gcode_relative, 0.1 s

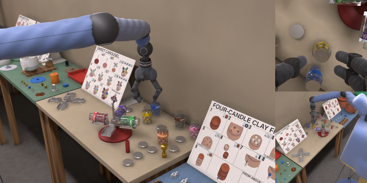R 909 -280 141, 0 0 -100, -61 79 0, 52, tips 0 -38 177, 15 36 178, -15 37 178. Base. Camera -6 -1582 899, 50 76 -41, 82 -57 -5

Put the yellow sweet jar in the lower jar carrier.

G91 G1 X0.5 Y0.3 Z-1.0 A0.0 B0.0 C0.0 S52.4
